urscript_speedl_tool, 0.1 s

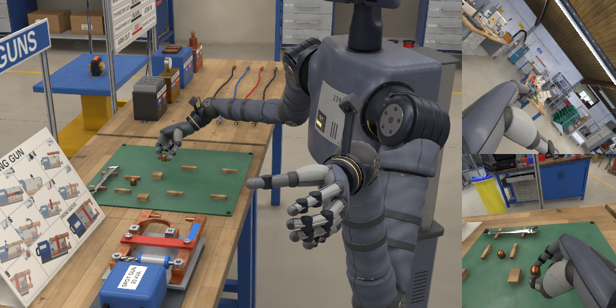R -222 821 1820, -27 72 -64, -92 1 40, 7, tips 15 30 124, 16 60 125, 7 45 64, -10 42 56, -22 41 51. L 53 371 691, -92 -4 -40, -40 11 91, 96, tips 15 12 123, 21 -106 124, 4 -106 125, -13 -107 122, -28 -104 102. Base. Camera 872, 0 41 91, 100 1 0

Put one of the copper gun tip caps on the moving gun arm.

speedl(in_tool([0.016, -0.005, -0.015, 0.00, 0.00, 0.00]), a=5) # right
rq_move(255) # right
set_thumb([0.000, 0.000, 0.000]) # right
set_index([0.000, 0.000, 0.000]) # right
set_middle([0.000, 0.000, 0.000]) # right
set_ring([0.000, 0.000, 0.000]) # right
set_little([0.000, 0.000, 0.000]) # right
speedl(in_tool([0.000, 0.000, 0.000, 0.00, 0.00, 0.00]), a=5) # left
rq_move(0) # left
set_thumb([0.000, 0.000, 0.000]) # left
set_index([0.000, 0.000, 0.000]) # left
set_middle([0.000, 0.000, 0.000]) # left
set_ring([0.000, 0.000, 0.000]) # left
set_little([0.000, 0.000, 0.000]) # left
set_base([0.000, 0.000, 0.00])
